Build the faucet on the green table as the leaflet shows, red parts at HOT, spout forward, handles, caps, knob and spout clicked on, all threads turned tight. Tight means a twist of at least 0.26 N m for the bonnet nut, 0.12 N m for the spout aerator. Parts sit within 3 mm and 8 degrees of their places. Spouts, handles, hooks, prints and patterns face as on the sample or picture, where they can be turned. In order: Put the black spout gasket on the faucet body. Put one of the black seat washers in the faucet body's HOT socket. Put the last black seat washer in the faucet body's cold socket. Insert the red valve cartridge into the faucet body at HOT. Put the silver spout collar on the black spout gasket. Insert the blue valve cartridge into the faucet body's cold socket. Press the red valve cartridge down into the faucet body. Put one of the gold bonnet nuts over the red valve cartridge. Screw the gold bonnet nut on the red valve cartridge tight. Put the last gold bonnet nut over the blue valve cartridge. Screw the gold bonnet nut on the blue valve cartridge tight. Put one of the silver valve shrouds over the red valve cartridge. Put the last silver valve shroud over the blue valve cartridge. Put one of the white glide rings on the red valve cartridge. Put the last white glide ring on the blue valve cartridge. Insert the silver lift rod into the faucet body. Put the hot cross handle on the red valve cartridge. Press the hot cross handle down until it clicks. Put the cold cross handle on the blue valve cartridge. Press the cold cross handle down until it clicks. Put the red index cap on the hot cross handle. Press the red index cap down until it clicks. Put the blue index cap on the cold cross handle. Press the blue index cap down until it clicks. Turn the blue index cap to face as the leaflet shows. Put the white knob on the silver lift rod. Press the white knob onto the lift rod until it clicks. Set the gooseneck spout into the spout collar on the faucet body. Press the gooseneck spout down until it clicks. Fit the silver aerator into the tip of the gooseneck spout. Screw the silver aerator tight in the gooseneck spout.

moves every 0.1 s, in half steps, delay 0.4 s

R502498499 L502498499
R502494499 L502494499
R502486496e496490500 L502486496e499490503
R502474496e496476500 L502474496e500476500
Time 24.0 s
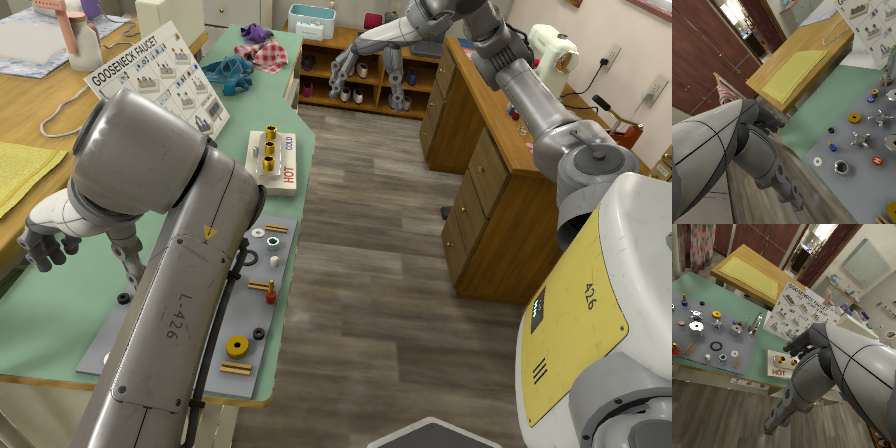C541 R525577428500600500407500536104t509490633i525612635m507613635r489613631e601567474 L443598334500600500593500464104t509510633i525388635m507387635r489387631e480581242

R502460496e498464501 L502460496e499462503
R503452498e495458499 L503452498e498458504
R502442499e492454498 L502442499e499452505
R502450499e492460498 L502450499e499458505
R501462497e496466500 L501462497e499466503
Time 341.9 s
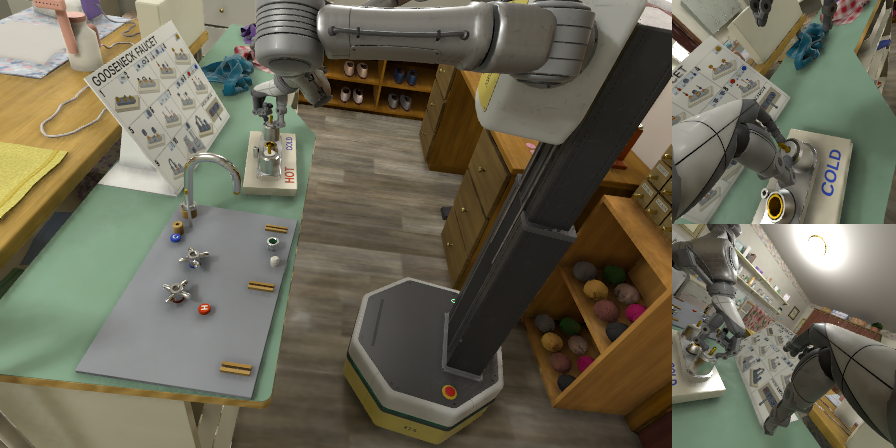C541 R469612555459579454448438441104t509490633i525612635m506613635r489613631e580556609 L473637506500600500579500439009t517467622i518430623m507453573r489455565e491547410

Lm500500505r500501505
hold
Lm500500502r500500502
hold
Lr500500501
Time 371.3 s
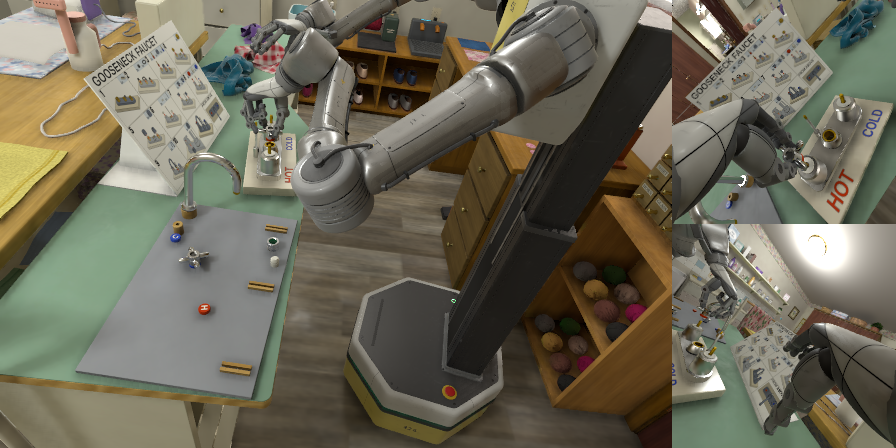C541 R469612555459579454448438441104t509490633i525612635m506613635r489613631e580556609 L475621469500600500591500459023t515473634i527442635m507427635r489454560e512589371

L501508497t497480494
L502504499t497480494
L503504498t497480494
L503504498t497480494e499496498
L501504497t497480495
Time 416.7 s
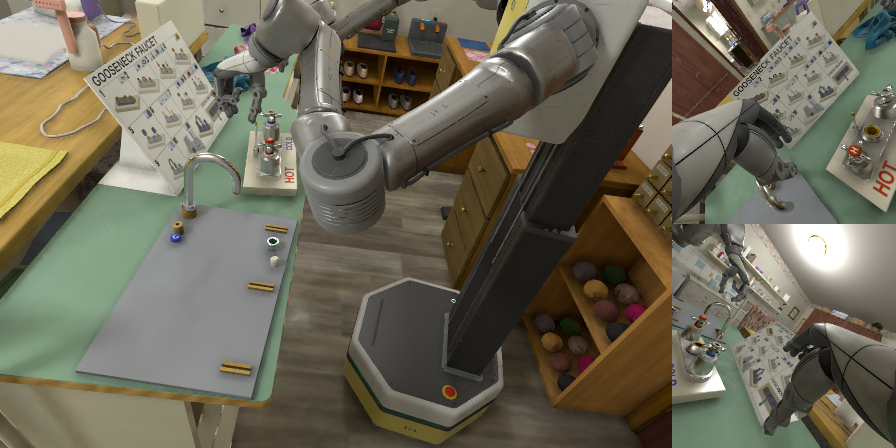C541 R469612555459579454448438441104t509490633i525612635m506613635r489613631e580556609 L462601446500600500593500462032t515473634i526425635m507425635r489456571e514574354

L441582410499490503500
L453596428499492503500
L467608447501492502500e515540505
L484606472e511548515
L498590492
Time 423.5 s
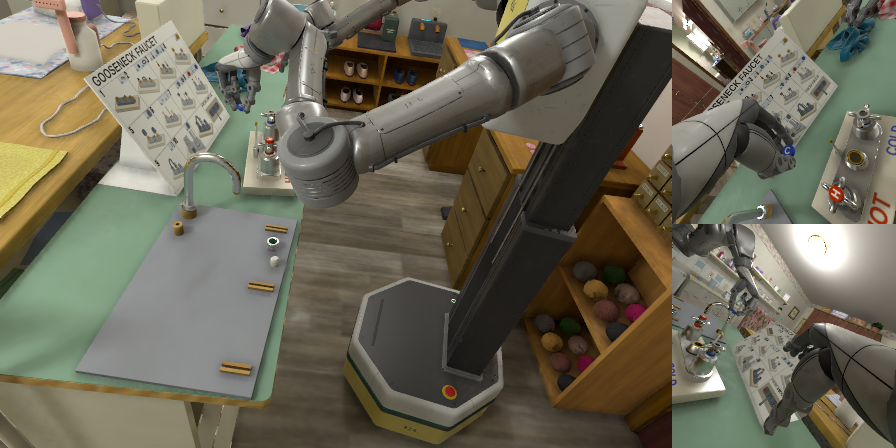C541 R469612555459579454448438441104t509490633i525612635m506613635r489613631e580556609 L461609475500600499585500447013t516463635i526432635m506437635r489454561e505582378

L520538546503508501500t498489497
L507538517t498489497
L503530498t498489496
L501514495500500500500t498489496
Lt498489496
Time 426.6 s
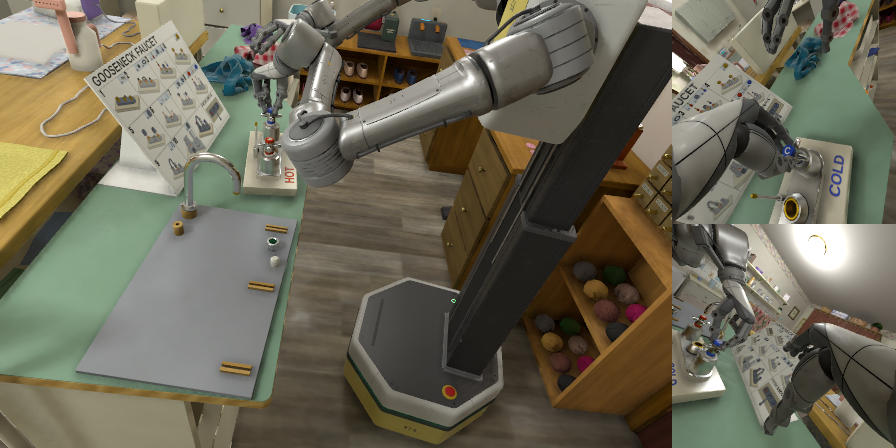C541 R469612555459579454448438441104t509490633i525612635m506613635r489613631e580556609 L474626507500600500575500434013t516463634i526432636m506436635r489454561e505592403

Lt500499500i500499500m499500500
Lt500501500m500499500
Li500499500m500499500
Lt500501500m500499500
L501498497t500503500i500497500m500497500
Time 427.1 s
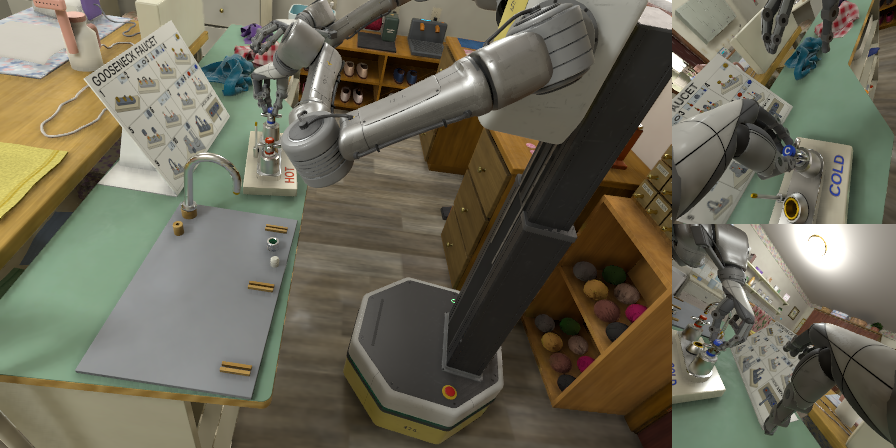C541 R469612555459579454448438441104t509490633i525612635m506613635r489613631e580556609 L474626507500600500575500434015t516465635i526432636m507436635r489454561e505592403

Lt499504500i500496500m500495500
Li500497500r500500501
Li499500500r500502505
Li499502500r500503507
Li500503500r500502507
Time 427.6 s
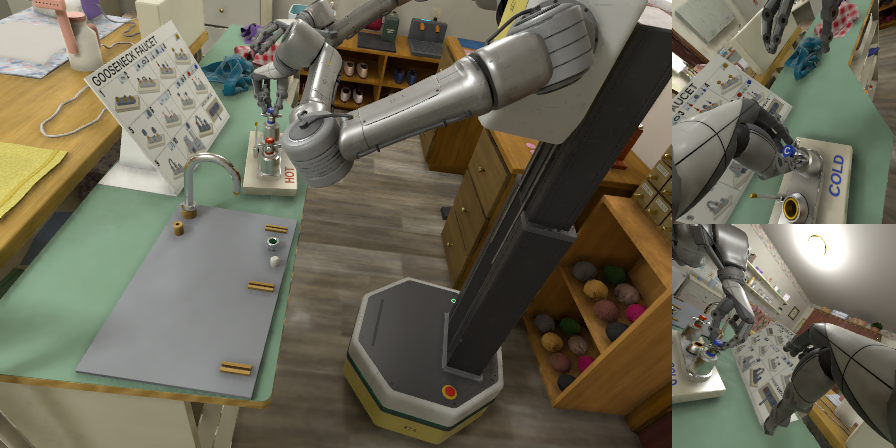C541 R469612555459579454448438441104t509490633i525612635m506613635r489613631e580556609 L474626507500600500575500434020t516467635i526429636m506433635r489454561e505592403

Li500502500r500500505
hold
L501496497r500500502
L501484497
L503474498
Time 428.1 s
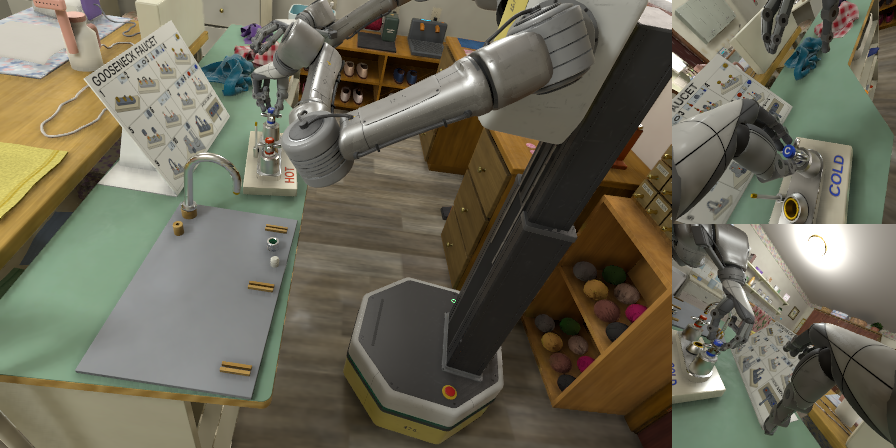C541 R469612555459579454448438441104t509490633i525612635m506613635r489613631e580556609 L474626507500600500575500434024t515469635i526429636m506430635r489457568e505592403

L503480498
L501492497
hold
hold
L500498493t501496500i500502500m500502500
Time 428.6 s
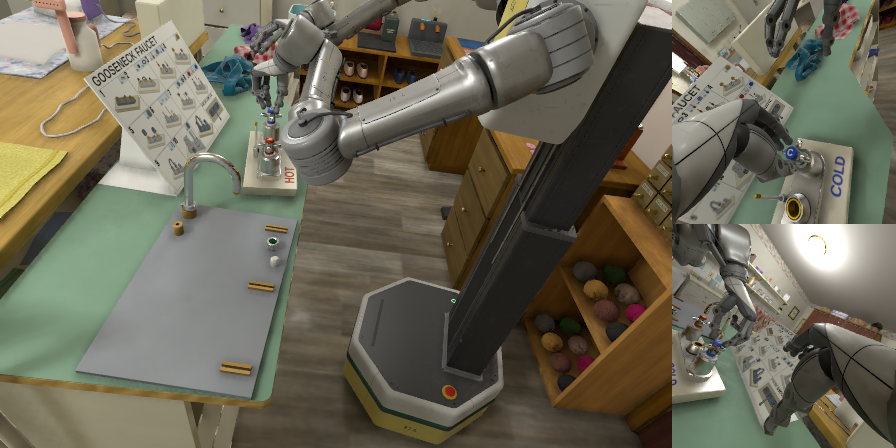C541 R469612555459579454448438441104t509490633i525612635m506613635r489613631e580556609 L474624507500600500575500434023t515469635i526430636m506430635r489457571e505591403

L498498489t501493500i500506500m500505500
L499498491m500505500
Lt501494500i500506500m500505500
Lt501494500i500506500m500505500
Lt501494500i500506500m500505500
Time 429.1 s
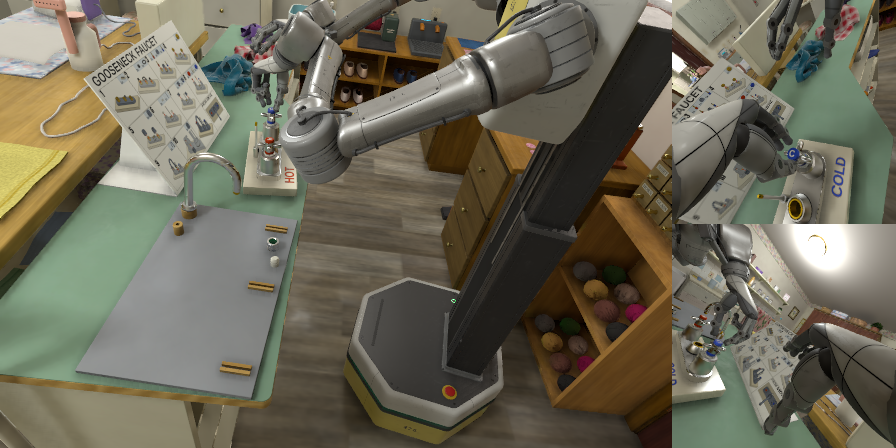C541 R469612555459579454448438441104t509490633i525612635m506613635r489613631e580556609 L473623507500600500575500434022t515468635i526430636m506430635r489457571e504590403

Lt501494500i500506500m500506500
Li500505500m500506500
L501504497t500497499i500503499m500501499
L501510497t501494498i499504498m500502498r500500499
L502512496t501491497i499505498m500503498r500500498
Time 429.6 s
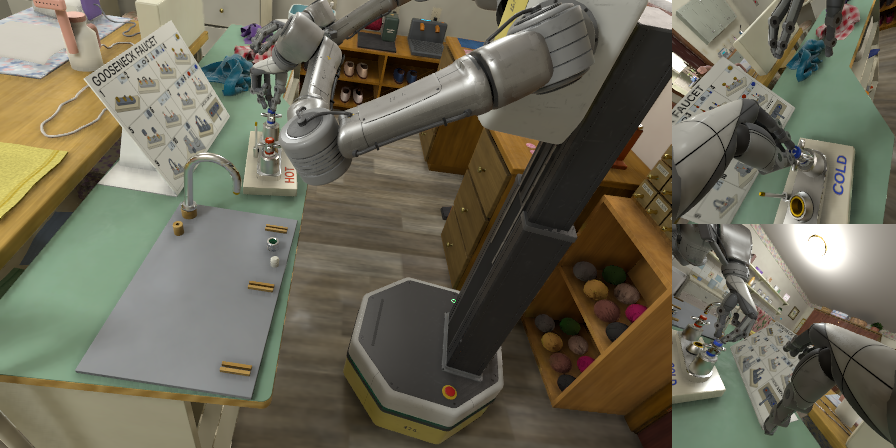C541 R469612555459579454448438441104t509490633i525612635m506613635r489613631e580556609 L473623506500600500575500434003t517458635i526440636m506439636r489457571e505590402

L502518496t501495499i499503499m500502500r500500497
L502522496r500500497
L504526495r500500497
L503530494t501494498i499503499r500499498
L503530494t501488496i499506498m500504498
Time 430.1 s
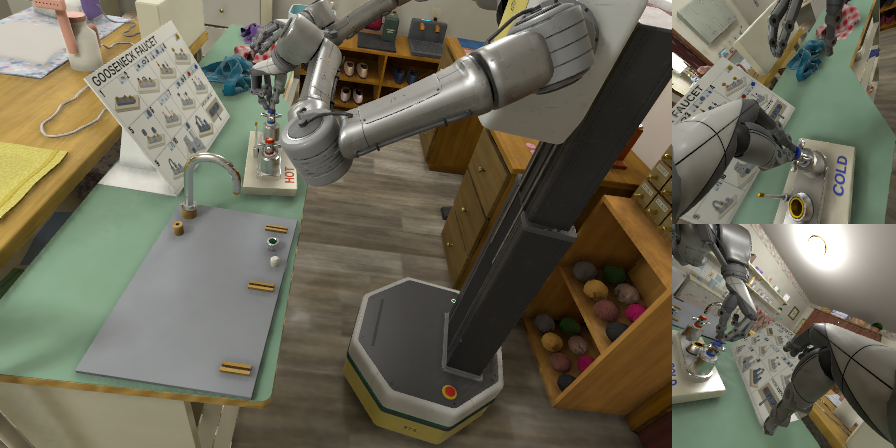C541 R469612555459579454448438441104t509490633i525612635m506613635r489613631e580556609 L473623506499600500575501434000t518454634i526444635m506444634r489457570e505591402

Lt501487495r500499497
Lt501487495
Lt501487495i498506498r500499497
Lt501487496r500499497
Lt501487496
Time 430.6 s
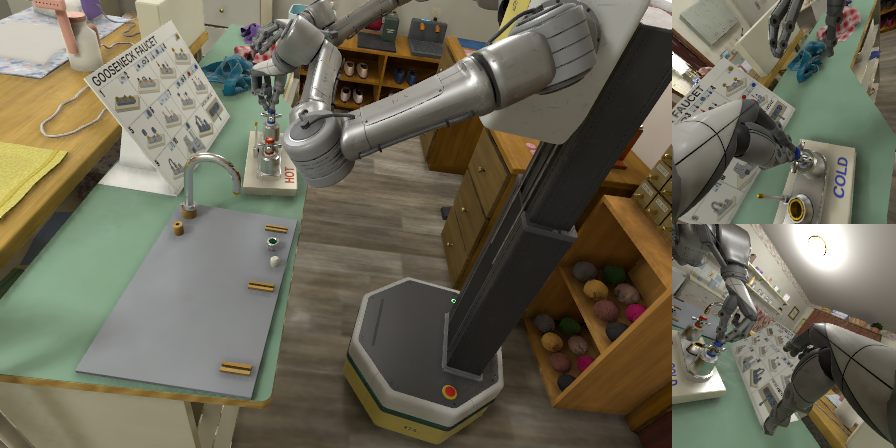C541 R469612555459579454448438441104t509490633i525612635m506613635r489613631e580556609 L473624506499600501575502434000t518454635i526445635m507445635r489456566e505591402

L506534494t501487496r499499498
L505538493t501487495
L505540493t501491497i499503499m500501500
Lt501491497r500501502
L505542493t501491497r501501503
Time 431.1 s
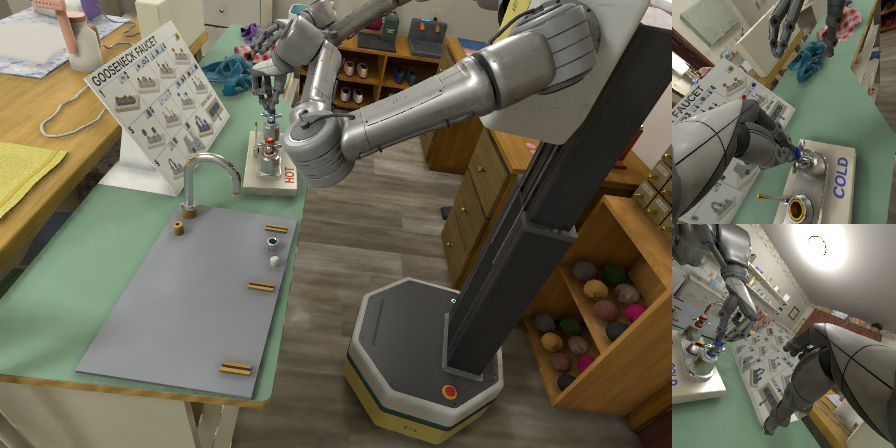C541 R469612555459579454448438441104t509490633i525612635m506613635r489613631e579556609 L473624506499600502575502434000t518454635i525446635m507446634r489454561e505591402

Lt501490497
Lt501488496i499504499m500502499
Lt501487495r500500499
L505542493t502486495i499504498m499502498r500499498
Lt501495498i500500499m500499500r500500501
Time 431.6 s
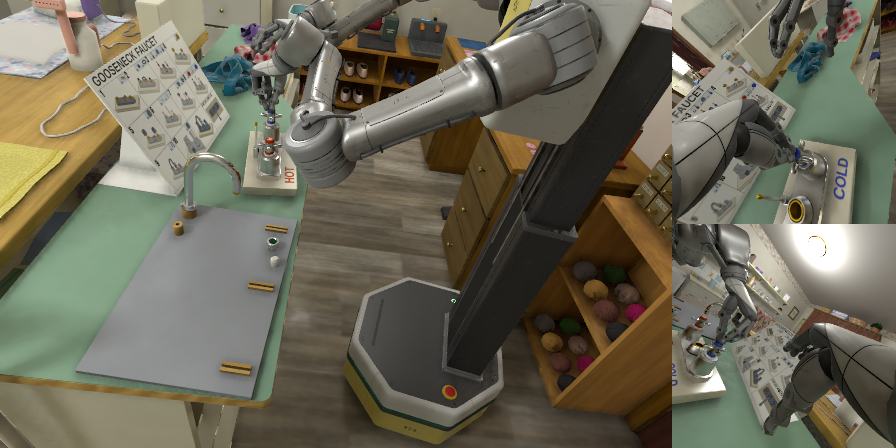C541 R469612555459579454448438441104t509490633i525612635m506613635r489613631e579556609 L473624506498600502575503434000t517455635i525447635m507446634r489455562e505592402

L499502498499500498500t501494498r500501503
L501504495496500498500t500497499i500498500m500497501r500502504
L505504493496500498500t499504500i500494501m500493501r500501505
L508486491t499507500i500490501m500491501r500501506
L505464493t499508500i501491500m500493501
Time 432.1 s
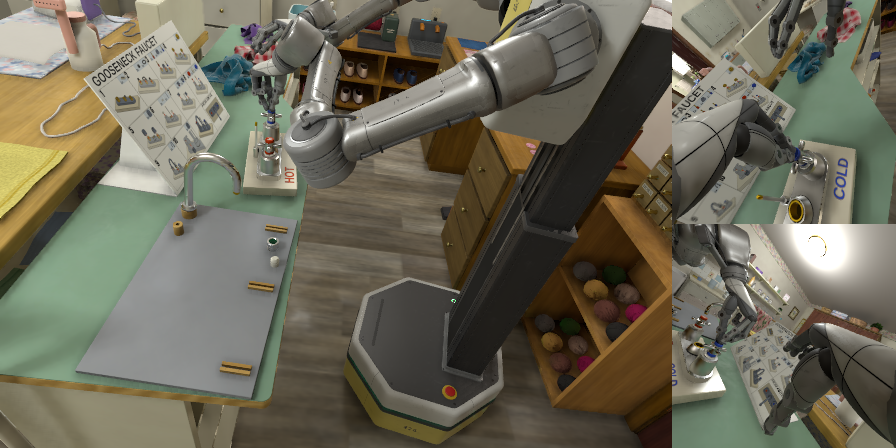C541 R469612555459579454448438441104t509490633i525612635m506613635r489613631e579556609 L473624506498600502575503434000t517456635i525446635m507446634r489454563e505592402

L502452496i500495499m500496500
L502460499i500499500r500500501
L502478499
hold
hold
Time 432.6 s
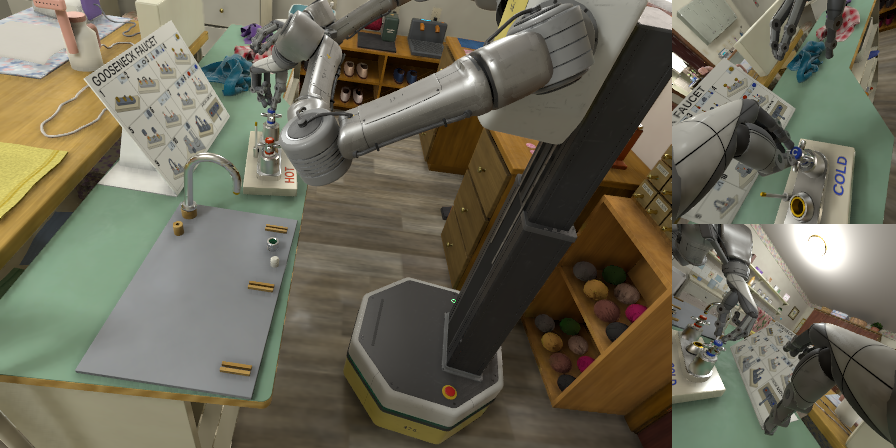C541 R469612555459579454448438441104t509490633i525612635m506613635r489613631e580556609 L473621506500600500575500434009t516462635i526436636m507437635r489456570e504590402

L502498496
L502500496t500501500i500499500m500499500
L503514501t499505500i500495500m500495500
L503528505t499507500i500493500m500493500
L504540507
L505544504
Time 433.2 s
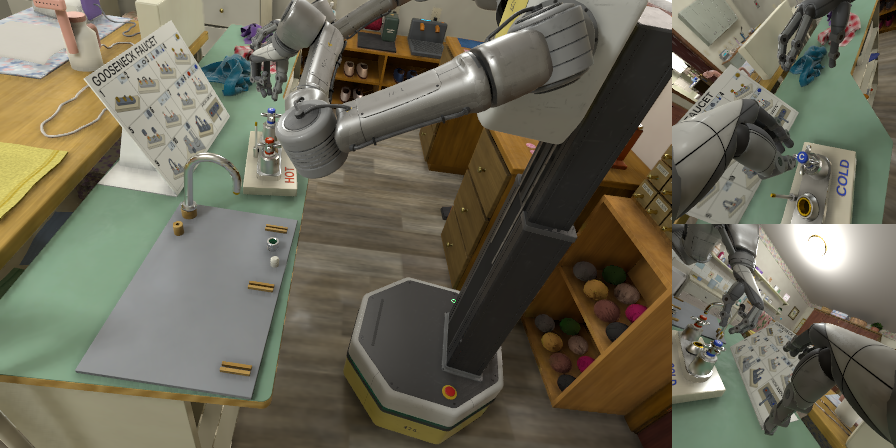C541 R469612555459579454448438441104t509490633i525612635m506613635r489613631e580556609 L473615506500600500575500434012t516464635i526435636m507435635r489456571e503587403

L504536502
L502524499
L502512496
L502504496
hold
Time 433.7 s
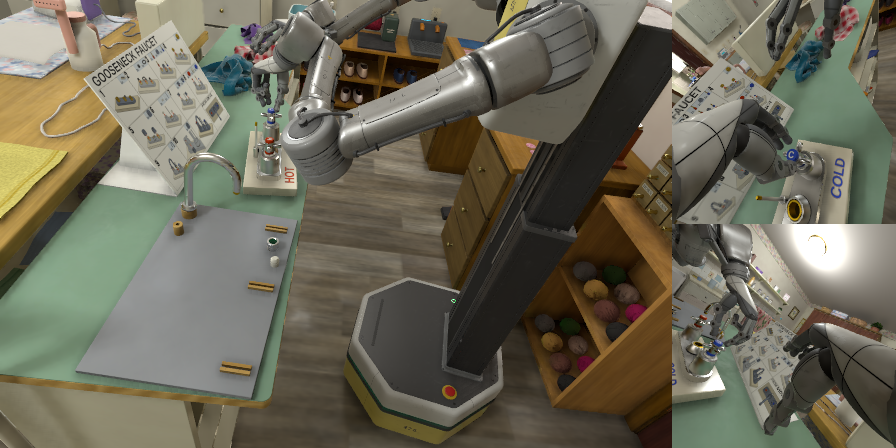C541 R469612555459579454448438441104t509490633i525612635m506613635r489613631e580556609 L474625508500600500575500434026t515470634i526428636m507428635r489456571e506592404

hold
Lt501497500i500503500m500501500
Lt501494500i500506500m500505500
Lt501494500i500506500
Lt501495500i500506500m500505500
Lt500500499i500507499m500505500
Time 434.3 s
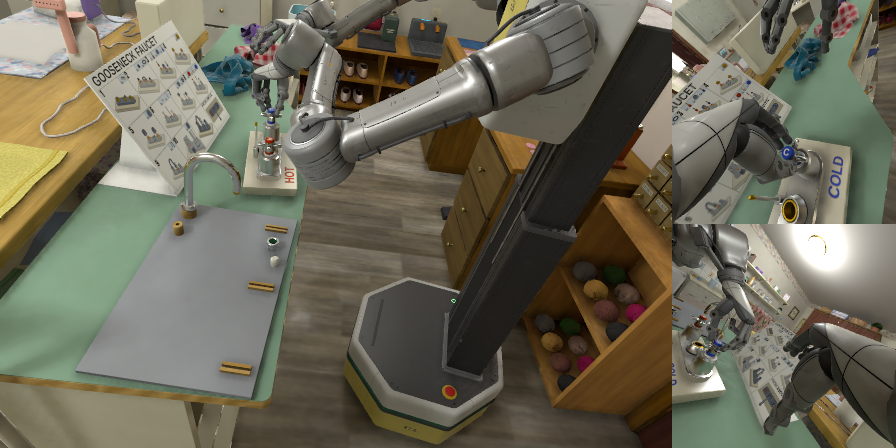C541 R469612555459579454448438441104t509490633i525612635m506613635r489613631e580556609 L474627507500600500575500434026t515470634i526428636m507428635r489456571e506593404

Li500508499m500505500
Lt500498500i499504499m500500499
Lt501492499i499504498m500500499r500500499
Lt501487497i498506498m500502499r500500497
Lt502486496i498508497m500505498
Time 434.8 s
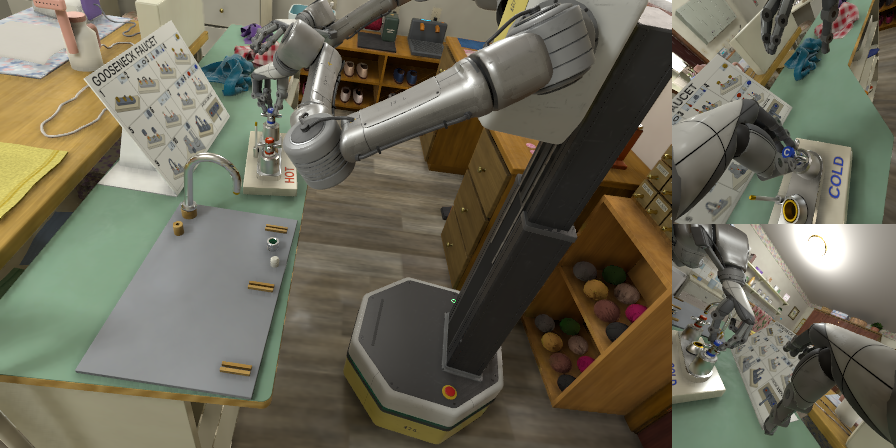C541 R469612555459579454448438441104t509490633i525612635m506613635r489613631e580556609 L474627507500600500575500434016t516467634i526435636m507435636r489456571e506593403

Lt501487496r500500497
Lt501488497i499510497r500500497
Lt501488496r500500497
Lt501488496r500500497
Lt501488496i498509497r500499497
L502498499500496500500t501488497r500499497
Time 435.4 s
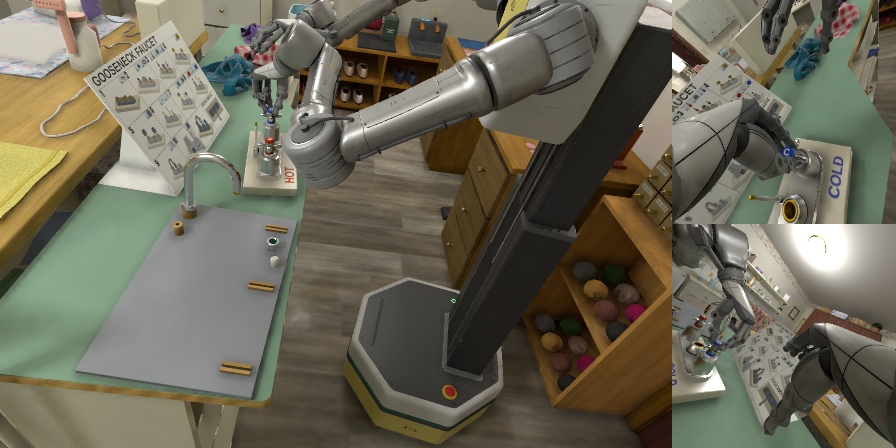C541 R469612555459579454448438441104t509490633i525612635m506613635r489613631e580556609 L474627507500600500575500434014t516465634i526435636m507435635r489456568e506593403

L502498499500484500500t501487497r500499497e499500514
L502498499500470500500t501487497
L502498499500464500500t501487497i498508498r500499498
L502498499500462500500t501487496r499498499
L502498499498462501500
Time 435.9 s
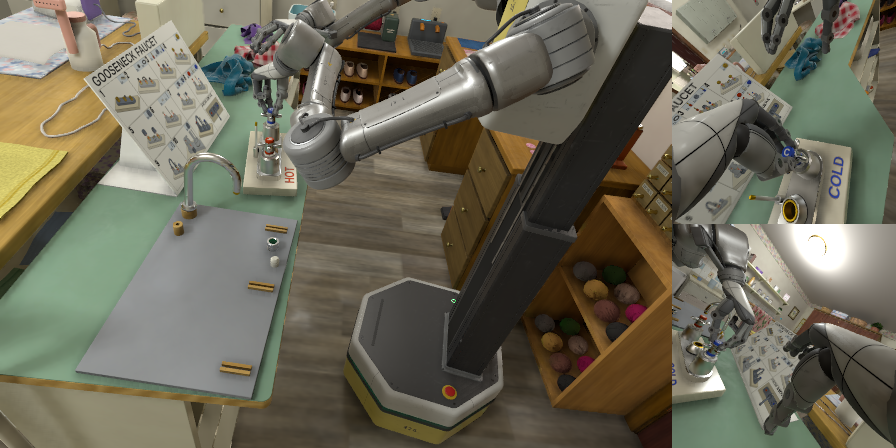C541 R469612555459579454448438441104t509490633i525612635m506613635r489613631e580556609 L474627507500600500576500435013t516465634i527435636m507436635r489456563e506593404

L502498499498462501500
L502498499500460500500
L502500499500460500500
L501498497499460503500
L501498497499462503500e510504541
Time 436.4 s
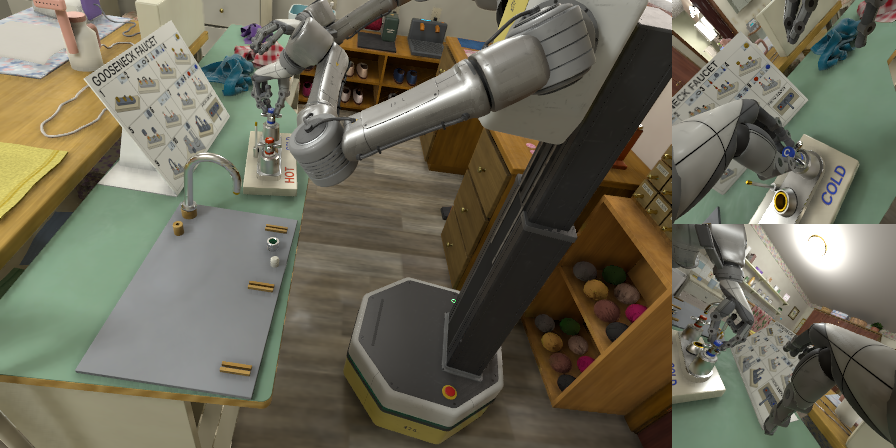C541 R469612555459579454448438441104t509490633i525612635m506613635r489613631e580556609 L474627507500600500592500461013t516465635i527436636m507436635r489453560e509597411

L501498497500462500500
L501498497500462500500e501490538
L501500497500462500500e489474532
L501498497500462500500e480464530
L501498497498462501500t501488497i499505498m500504499e480462530
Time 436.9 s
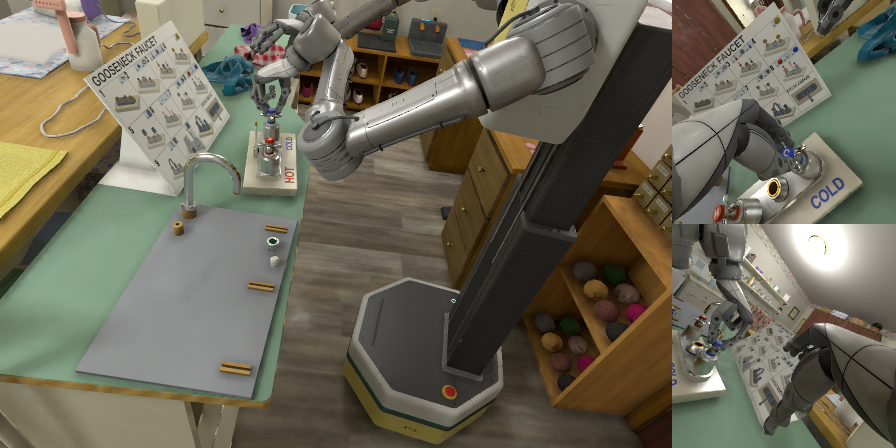C541 R469612555459579454448438441104t509490633i525612635m506613635r489613631e580556609 L474627508500600500600500499013t516466635i526437636m507435635r488453560e513600423

L501498497498462501500t501487497e480458530
L502498499500462500500t502487496i498505498m499505498e468438525
L501498497499462498500t502486496e461418525
L500498496499462498500t501487496i498506498e467418526
L500498496500464500500e478432529
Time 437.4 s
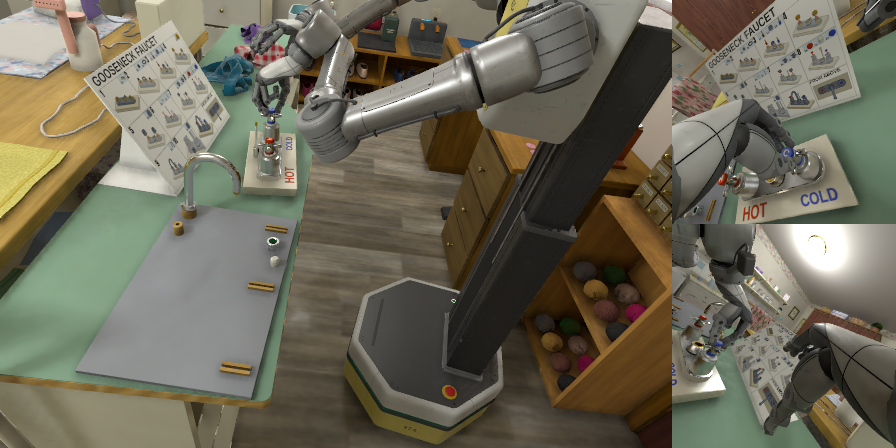C541 R469612555459579454448438441104t509490633i525612635m506613635r489613631e580556609 L474627508499600500594501534013t516466635i527437636m507435635r488453560e509592430

L501498495502476499500
Le497486511
hold
hold
L501498497t501490497i499504499m500503499
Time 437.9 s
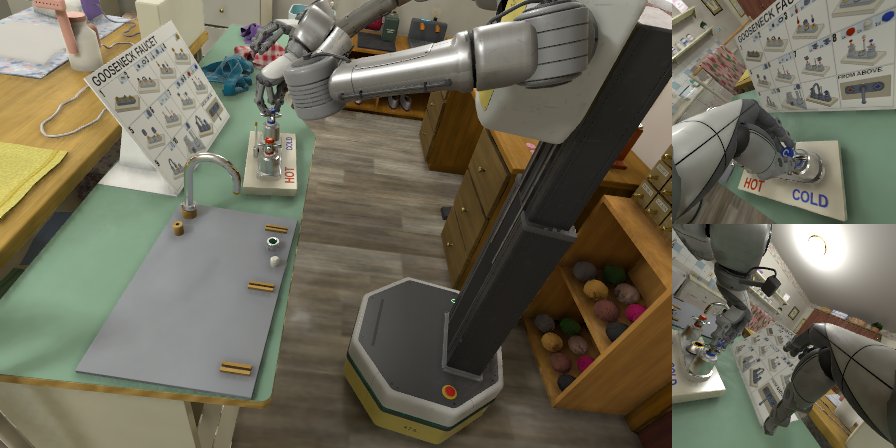C541 R469612555459579454448438441104t509490633i525612635m506613635r489613631e580556609 L474627508499600500579501562013t516465635i526437636m506435635r488453560e502576435

Lt500497500i500501500m500501500
Lt500501500i500499500m500499500
hold
Li500499500m500499500
Lt500500499i500499500m500498500
